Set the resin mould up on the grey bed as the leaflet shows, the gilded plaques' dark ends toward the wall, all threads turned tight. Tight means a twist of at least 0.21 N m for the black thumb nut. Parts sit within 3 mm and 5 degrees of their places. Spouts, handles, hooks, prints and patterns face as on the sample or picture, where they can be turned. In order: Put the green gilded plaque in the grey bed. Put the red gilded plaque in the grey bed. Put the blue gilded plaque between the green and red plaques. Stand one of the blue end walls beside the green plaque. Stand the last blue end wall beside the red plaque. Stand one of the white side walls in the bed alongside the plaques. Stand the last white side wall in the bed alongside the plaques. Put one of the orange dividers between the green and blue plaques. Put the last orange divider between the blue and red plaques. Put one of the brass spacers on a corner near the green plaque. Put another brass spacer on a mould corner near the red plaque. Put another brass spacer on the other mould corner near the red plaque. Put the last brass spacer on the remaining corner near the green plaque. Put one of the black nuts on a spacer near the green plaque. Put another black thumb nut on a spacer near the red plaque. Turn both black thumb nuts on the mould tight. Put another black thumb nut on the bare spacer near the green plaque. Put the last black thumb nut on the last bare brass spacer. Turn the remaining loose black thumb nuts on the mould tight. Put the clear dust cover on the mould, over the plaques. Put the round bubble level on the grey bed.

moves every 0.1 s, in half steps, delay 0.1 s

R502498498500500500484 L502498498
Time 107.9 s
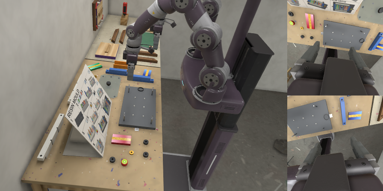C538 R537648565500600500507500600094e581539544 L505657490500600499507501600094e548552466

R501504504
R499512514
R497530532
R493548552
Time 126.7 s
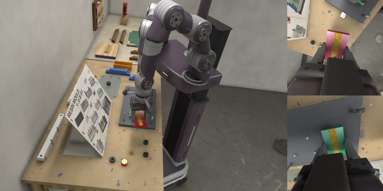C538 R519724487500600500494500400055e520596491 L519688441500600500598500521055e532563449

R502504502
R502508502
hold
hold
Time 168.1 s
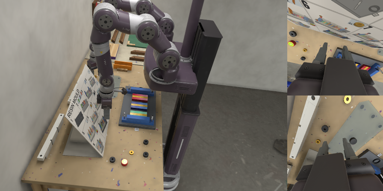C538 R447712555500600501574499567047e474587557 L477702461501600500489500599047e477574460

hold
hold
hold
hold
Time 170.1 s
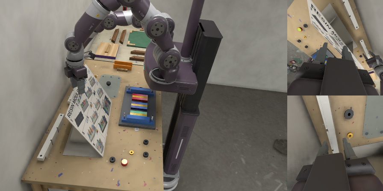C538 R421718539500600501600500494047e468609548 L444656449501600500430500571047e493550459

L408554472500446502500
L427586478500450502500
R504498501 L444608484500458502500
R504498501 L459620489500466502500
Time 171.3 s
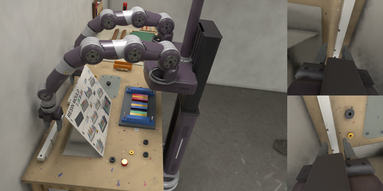C538 R421718538500600501600500495047e469609548 L416713440501600501400501507047e464607451

hold
hold
hold
hold
L496502499
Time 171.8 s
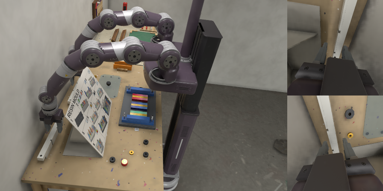C538 R421718538500600501600500495047e469609548 L416716440500600500400500506047e464609451

R502500502 L488508497498500500500
R496508501498500502500 L486518497
R491518502 L486528497
R494530501 L492534498
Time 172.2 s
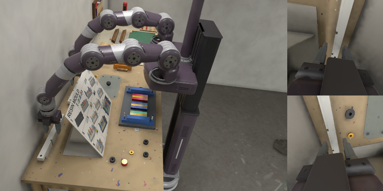C538 R421719538500600500600500495047e468610548 L413718439500600500400500506047e464614451

R498536502500502500500 L498532500500500502500
R500532500 L502526502
R502524500500500502460 L503518503500500502460
R504512501500500502460 L504508501500500502460
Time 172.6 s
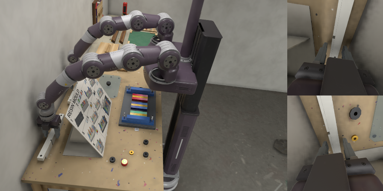C538 R420726538500600500600500494047e468618548 L412726439500600500400500506047e464623451

R503502503500500500473 L504500501500500500460
L502498500500500500490
R502500502 L502496502500500500490
R503490503 L502484502500500500490
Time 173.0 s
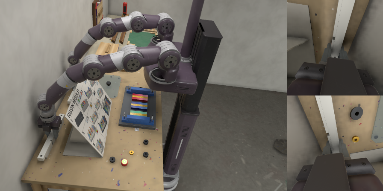C538 R420728538500600500600500494025e468620548 L412727439500600500400500506025e464625451

R505478505500498502500 L502468502
R513464515500486502500 L502440502
R529458529500472500500 L505412503
R546452551500458498500 L507388506500502500500
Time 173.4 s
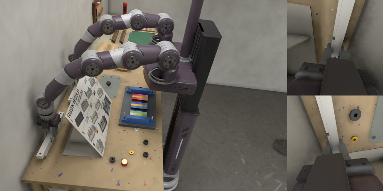C538 R420724540499600500600501499025e468614549 L412721439500600500400500506025e464618451

R563452571500448498500 L509374506500504500500
R574452583500442500500 L510368508500506500500
R579454589500440498500 L514368513500508498500
R579454591500434498500 L519370516500512498500
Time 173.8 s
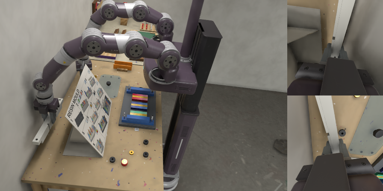C538 R432714553499600499593502536025e470596557 L413696440499600500400499509025e466594452

R573456589500430498500 L522372519500516500500
R562458583502428498500 L529374525500522500500
R550462574502428498500 L540378533498530498500
R538466561500436498500 L554390544498542498500
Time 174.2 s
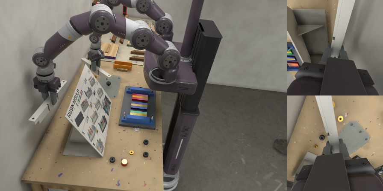C538 R447705572499600499563501578025e476583570 L418669444499600500402499521025e474572455

R526472551500446498500 L566406555500554498500
R517480534502462500500 L578432564500564498500
R512488521502478500500 L586460567500572498500
R506492509500490500500 L586482567500576498500
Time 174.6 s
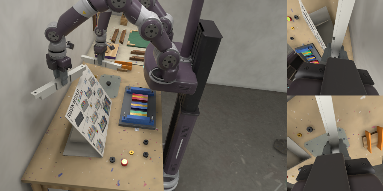C538 R453700583500600499527501596025e480577578 L431650455499600499418500557025e489554462

L582496565500578498500
L579500562500578498500
L575500559500578498500
L572500556500578498500
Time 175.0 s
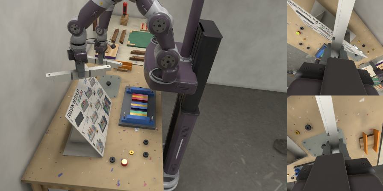C538 R453699584500600499523501597025e481576578 L448648469499600499463500593025e501545469

Re502500500 L568500555500578498500e532478523
L564504553500578498500
L560508552500578498500
L557518551500578498500
